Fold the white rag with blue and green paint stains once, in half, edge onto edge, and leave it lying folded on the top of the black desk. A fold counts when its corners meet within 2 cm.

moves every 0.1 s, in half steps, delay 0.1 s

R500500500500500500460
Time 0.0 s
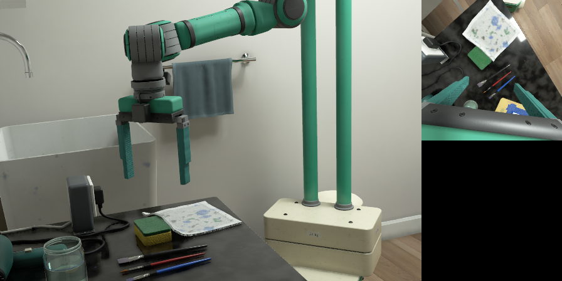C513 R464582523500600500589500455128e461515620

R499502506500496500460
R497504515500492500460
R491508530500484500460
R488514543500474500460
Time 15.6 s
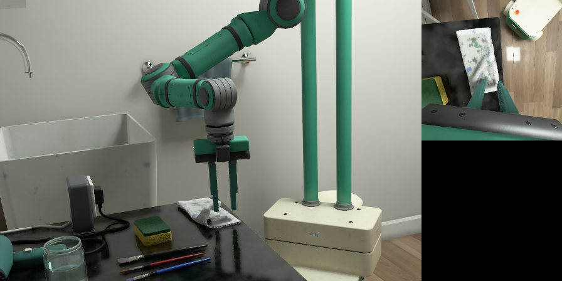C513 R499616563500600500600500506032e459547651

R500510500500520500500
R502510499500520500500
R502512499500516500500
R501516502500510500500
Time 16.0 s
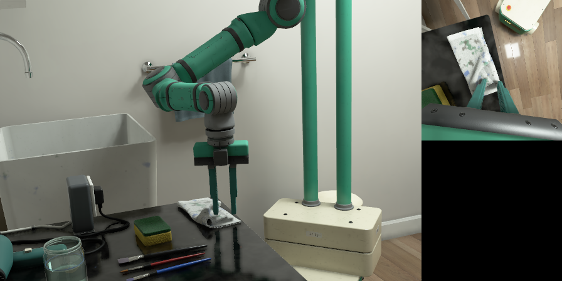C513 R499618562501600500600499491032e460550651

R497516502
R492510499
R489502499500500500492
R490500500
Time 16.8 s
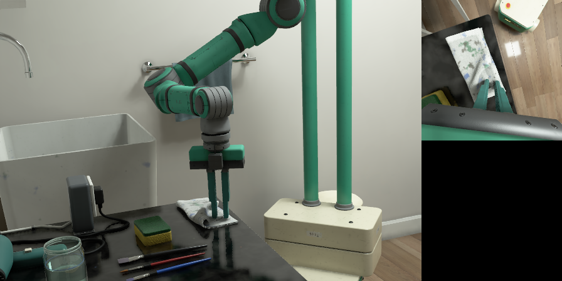C513 R496621563500600500599500487007e460552654

hold
R499500498
R502500499500500500495
R500500500
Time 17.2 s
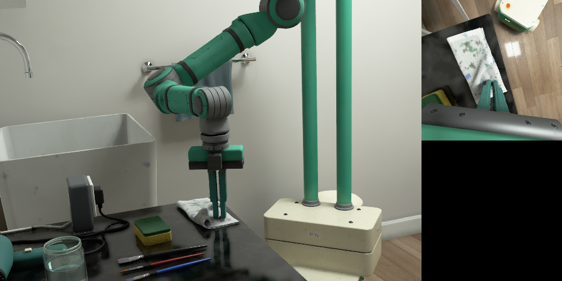C513 R496621563500600500599500487003e460551653

R498500501
hold
hold
R502490499501504504500
R506480498502508509500
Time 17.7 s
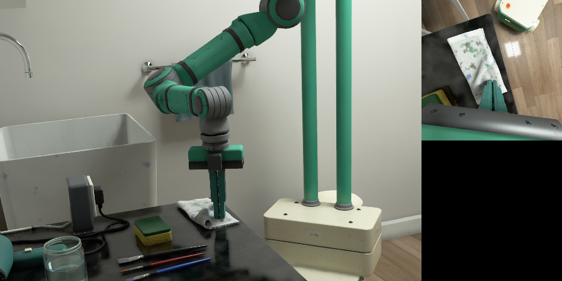C513 R496620563500600500599500487003e460551653

R517470492504512512500
R527470486504516515500e505480445
R535484483504520518500e506470434
R533502484504518518500e510466431
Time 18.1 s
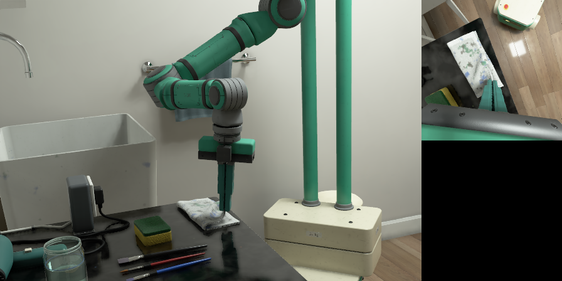C513 R500615561490600503597510477003e461549646

R526512487506514513500e512482447
R512516493503510508500e514498469
R505512496501506504500
hold
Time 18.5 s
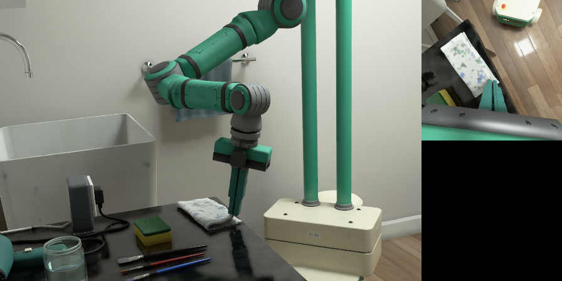C513 R504617559482598507593519468003e463545635

hold
hold
R503504500501502502500
R504508502500504503516
R504506502
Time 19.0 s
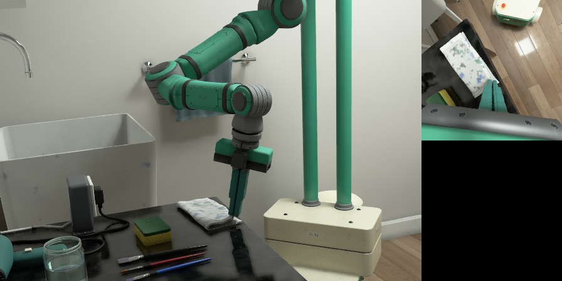C513 R505618559481598507592520467003e464545634

R501502502
hold
R502500499
R511502494497500490500
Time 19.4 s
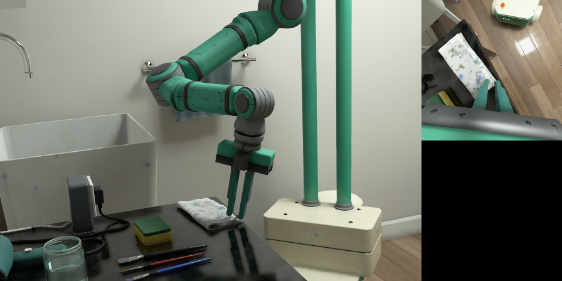C513 R505619559481598507592520466019e464546634

R521502491493500478500
R525502490490500475500
R525502490490500475500
R519506492495500484500
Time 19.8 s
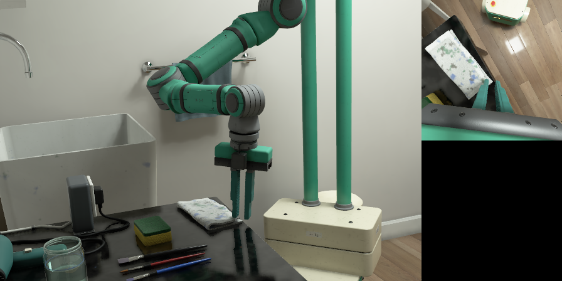C513 R510619557495600502594505466019e464549639

R509510495
hold
R500500500500500500514
R498478501e492486499
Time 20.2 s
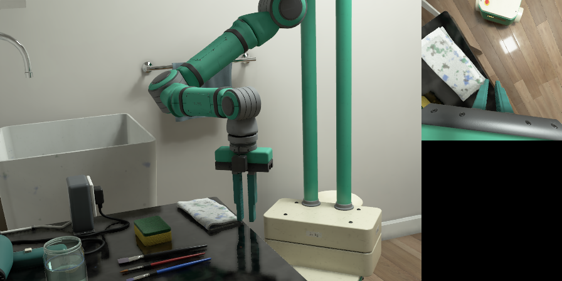C513 R512621556500600500594500466019e465552641

R497456502e488476497
R491434502e482468496
R484418502e480462498
R474410505e473448501
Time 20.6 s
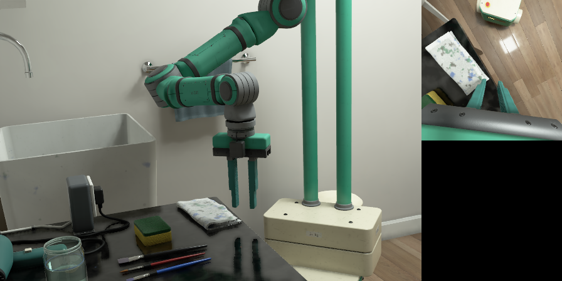C513 R510610557500600500594500466033e463548640

R466410509e462420504
R460420511e463420511
R457434511e472444517
R462458510
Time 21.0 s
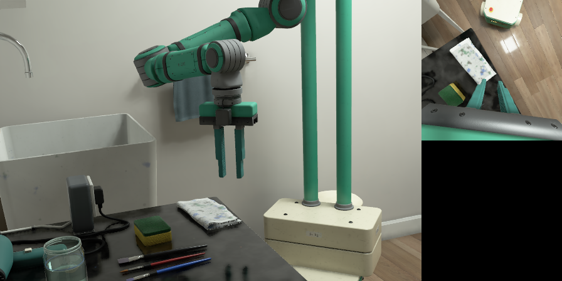C513 R503592559500600500594500466033e455533641

R469478506
R481492502
R493498501
hold
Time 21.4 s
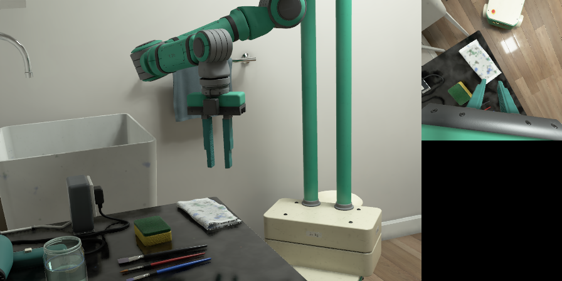C513 R497587560500600500594500466033e453530645

hold
hold
hold
hold
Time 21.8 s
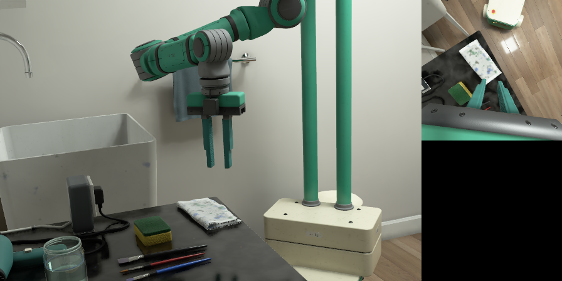C513 R497587560500600500594500466033e453529645

hold
hold
hold
hold
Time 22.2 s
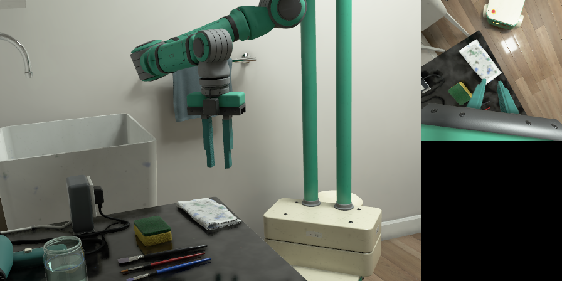C513 R497587560500600500594500466033e453529645

done
